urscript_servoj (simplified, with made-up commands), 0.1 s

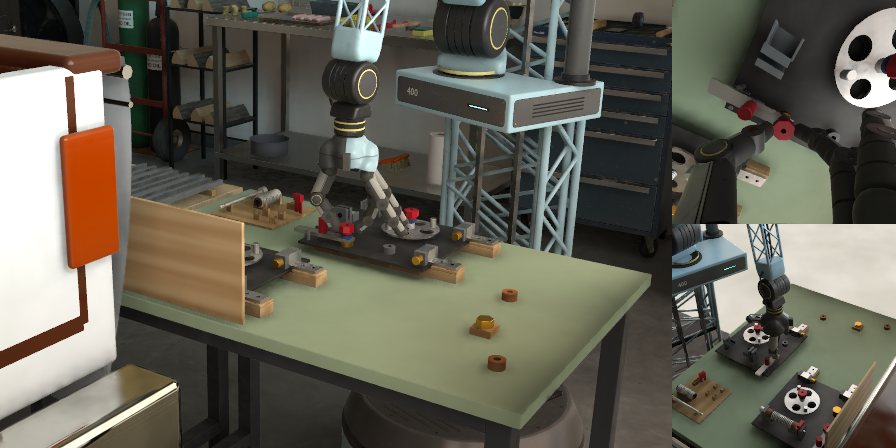R joints -19 36 -2 132 6 12 -126, 505 133 74, 0 0 -100, -73 68 0, 24, tips 0 -25 176, 30 108 171, 0 22 178, -30 106 172. Torso joints 572. Base. Camera 1646 1548 674, -59 -75 -32, -79 61 2
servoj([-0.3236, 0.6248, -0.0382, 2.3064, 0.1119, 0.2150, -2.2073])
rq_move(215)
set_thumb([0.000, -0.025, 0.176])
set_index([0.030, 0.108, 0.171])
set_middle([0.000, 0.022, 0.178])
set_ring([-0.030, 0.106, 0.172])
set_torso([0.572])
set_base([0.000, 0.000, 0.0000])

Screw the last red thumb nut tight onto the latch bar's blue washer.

servoj([-0.3810, 0.6277, -0.1031, 2.3063, 0.2911, 0.2213, -1.9325])
rq_move(240)
set_thumb([0.000, -0.014, 0.172])
set_index([0.030, 0.108, 0.170])
set_middle([0.000, 0.006, 0.172])
set_ring([-0.030, 0.108, 0.170])
set_base([0.000, 0.000, -0.0001])
